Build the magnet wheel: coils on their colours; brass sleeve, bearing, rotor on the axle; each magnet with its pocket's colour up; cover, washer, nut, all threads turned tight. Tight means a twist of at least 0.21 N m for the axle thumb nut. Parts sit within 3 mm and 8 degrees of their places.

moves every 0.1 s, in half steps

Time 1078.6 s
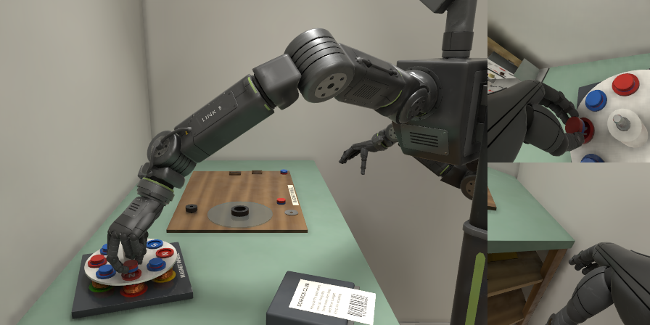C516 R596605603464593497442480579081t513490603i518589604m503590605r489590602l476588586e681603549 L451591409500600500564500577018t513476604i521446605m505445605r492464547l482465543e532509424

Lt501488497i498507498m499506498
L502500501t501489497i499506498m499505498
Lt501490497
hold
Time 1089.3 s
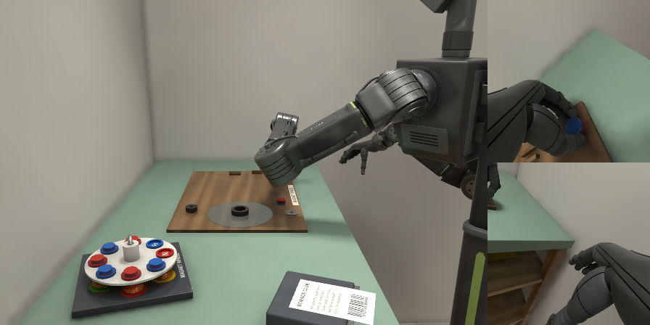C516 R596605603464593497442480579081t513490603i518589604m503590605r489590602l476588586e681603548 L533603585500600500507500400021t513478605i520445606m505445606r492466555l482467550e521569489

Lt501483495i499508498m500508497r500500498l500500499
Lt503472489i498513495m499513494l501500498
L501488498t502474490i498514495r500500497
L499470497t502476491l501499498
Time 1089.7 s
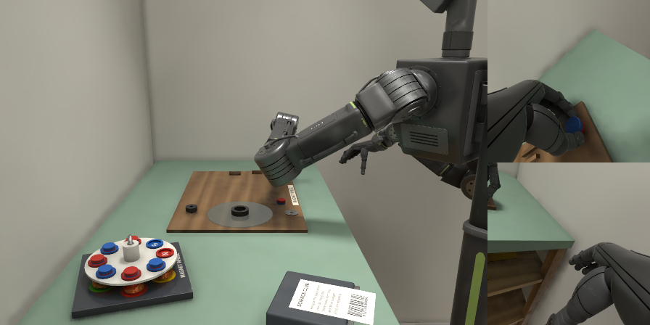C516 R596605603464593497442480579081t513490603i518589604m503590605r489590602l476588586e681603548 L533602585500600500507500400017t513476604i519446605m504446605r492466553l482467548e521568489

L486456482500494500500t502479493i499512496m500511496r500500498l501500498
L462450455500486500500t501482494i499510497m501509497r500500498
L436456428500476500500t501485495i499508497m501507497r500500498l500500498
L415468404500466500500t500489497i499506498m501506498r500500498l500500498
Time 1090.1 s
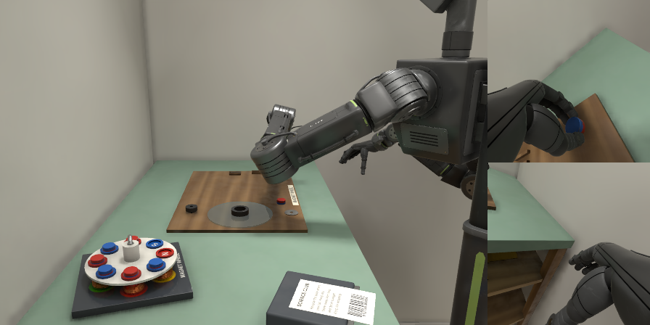C516 R596605603464593497442480579081t513490603i518589604m503590605r489590602l476588586e681603548 L527596578500600500515500401018t513476604i519446605m505446605r492467551l483467546e519565484

L405480392500460500500t500492498i500505499m500504499r500500498
L399486385500456500500t500493498i500504499r500499498l500499498
L399488385499452502500e490454389
L401488386499450502500e495448393
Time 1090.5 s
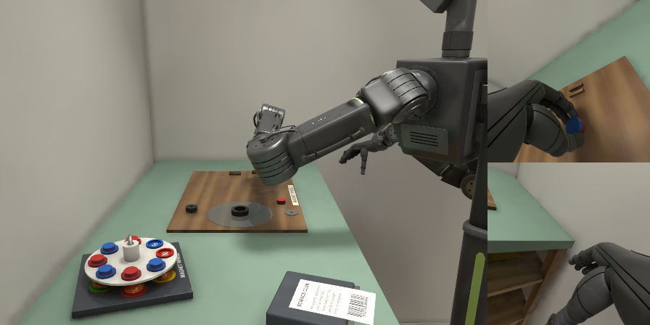C516 R596605603464593497442480579081t513490603i518589604m503590605r489590602l476588586e681603548 L512593561500600500537500407019t513477604i520446605m505445605r492466548l482466544e516560467

L406488388499448502500r499499499e498444400
L412490390500448500500t501489498i499505499m500505498l500499500
L420490391500448500500t501488497i499506499m500506498
L426490392500448500500t501487497r500499499l500499499
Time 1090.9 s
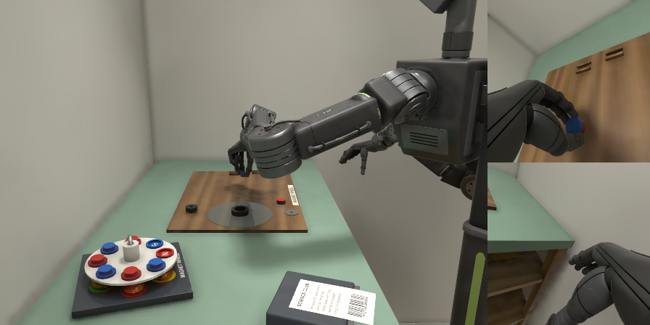C516 R596605603464593497442480579081t513490603i518589604m503590605r489590602l476588586e681603548 L498592544500600501561500421018t513477604i520446606m506446605r491465548l482465543e516552452

L432490394497448501500t501489497i499506498
L435490393497448501500t501491498i499505498m500505498r500499499
L439490392497448501500t500493498i499504498m500504498
L442490391500448500500t500494499i499504499l500500501
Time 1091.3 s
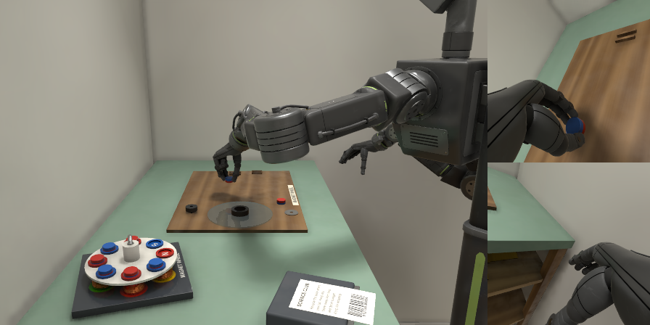C516 R596605603464593497442480579081t513490603i518589604m503590605r489590602l476588586e681603549 L488591528500600500581500441019t513477604i520446605m506446605r492464547l482465542e518541440

L446488391500446500500t500492498r500500501
L449488390500446500500t501488497i499505499m499505498
L451490389499446502500t501487496i499506498
L454490387499448502500r500500499
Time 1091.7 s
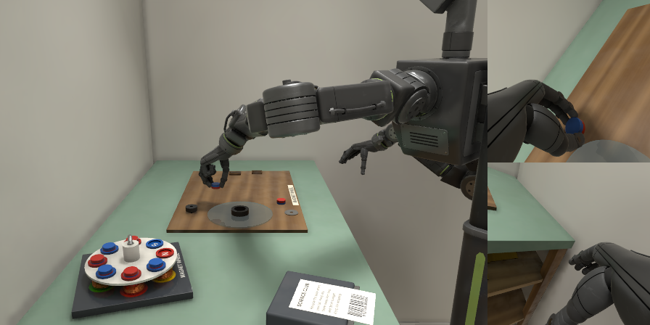C516 R596605603464593497442480579081t513490603i518589604m503590605r489590602l476588586e681603549 L479590511500600501594500466018t513477604i519446605m505446605r492464548l482465543e522528433

L455490386499448502500t501488497l500500499
L456490382498448499500m500506498
L457488380498448499500t501486496i499507498
L458488376498448499500m500507498
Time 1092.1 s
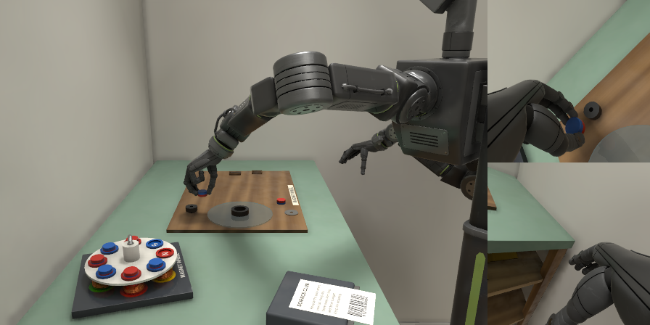C516 R596605603464593497442480579081t513490603i518589604m503590605r489590602l476588586e681603549 L472589493501600501600499493018t513477604i519446605m505446605r492464547l481465542e526517428

L460488373499446502500
L459488368499446502500m500506498
L460488362499448502500
L457488357498448499500t501488497r500499500
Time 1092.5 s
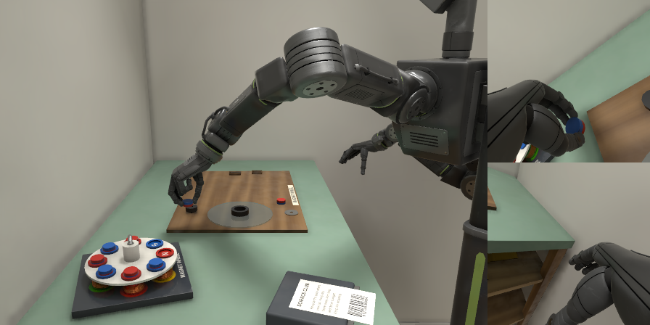C516 R596605603464593497442480579081t513490603i518589604m503590605r489590602l476588586e681603549 L465588473500600501598500521018t513477604i519446605m505446605r492464547l481465542e531508426

L456488354498450499500
L455486351498454499500t500488497i500506499m500505498
L457492357499458502500
L460498362499462502500t500489497
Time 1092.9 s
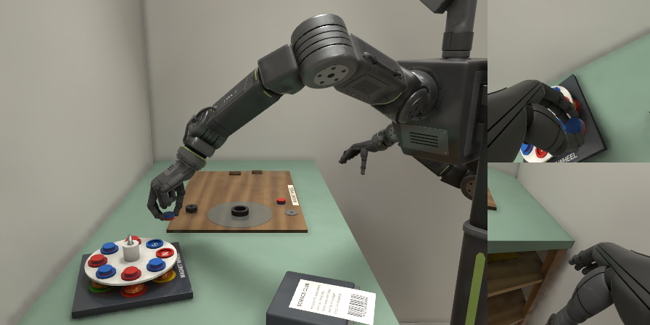C516 R596605603464593497442480579081t513490603i518589604m503590605r489590602l476588586e681603549 L458586450501600501590499544018t513477604i520446605m505446605r492464547l481465542e534503425

L467514386499470502500t500490497i499505498m500505498
L479528423t501492498i499504499m500504499
L490532460497490501500t501493498m500503499
L498524484l501500501
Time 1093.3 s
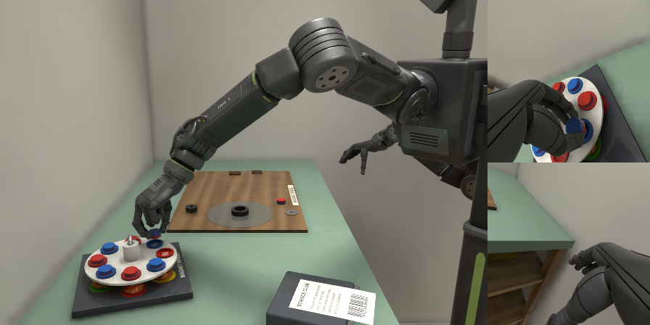C516 R596605603465593497442480579081t513490603i518589604m503590605r489590602l476588586e681603549 L455590438500600500585500553019t513477604i520446605m505446605r492464547l481465542e533505424

Lr500501501
hold
Lt500491498m500504498
hold
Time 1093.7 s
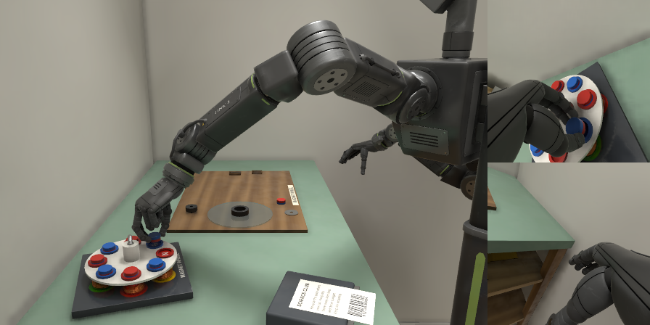C516 R596605603465593497442480579081t513490603i518589604m503590605r489590602l476588586e681603549 L455591438500600500584500554019t513477604i520446605m505446605r492464548l482465543e533506425

Lt501490498i499505498m500505498r500499499
Ll500500499
Lt501489497i499506498
L504498501
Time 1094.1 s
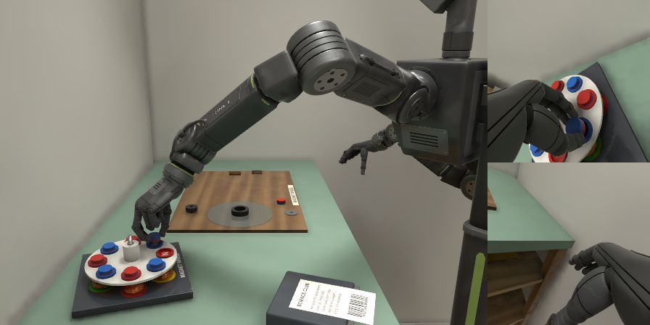C516 R596605603465593497442480579081t513490603i518589604m503590605r489590602l476588586e681603549 L454591438500600500584500554018t513477604i520446605m505446605r492464547l482465543e533506425

Lt501488497
Lm500506498
Lt501488497
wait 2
L503500499501500498500
L503504499
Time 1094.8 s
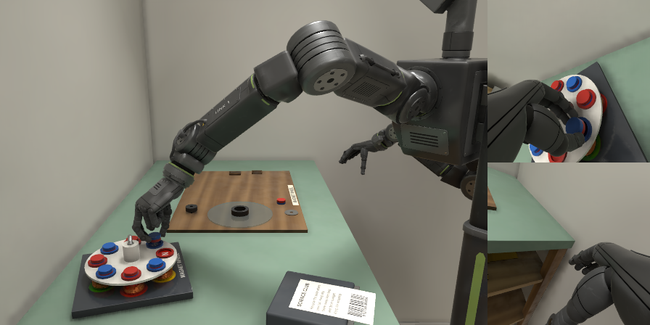C516 R596605603465593497442480579081t513490603i518589604m503590605r489590602l476588586e681603549 L455592438500600500584500554018t513477604i520446605m505446605r492464547l482465542e533506425

L501506498
L501508498501500498500
L503508499
L502510501
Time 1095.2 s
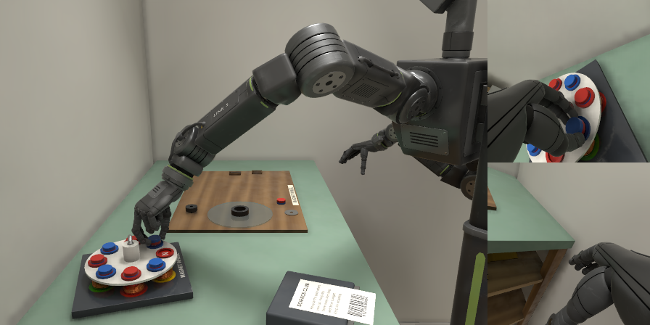C516 R596605603465593497442480579081t513490603i518589604m503590605r489590602l476588586e681603549 L454593438501600500584499554018t513477604i520446605m505446605r492464547l482465542e532507425

L504508501
hold
hold
hold
